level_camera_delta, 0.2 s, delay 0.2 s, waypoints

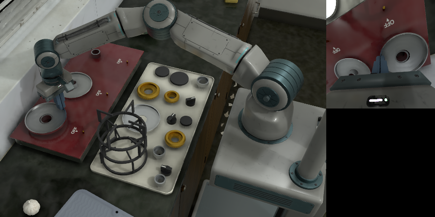R -336 969 895, 0 100 0, -63 0 -78, 1. Camera 1067, 1 74 67, 100 -1 0

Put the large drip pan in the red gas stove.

R500509501500500499499
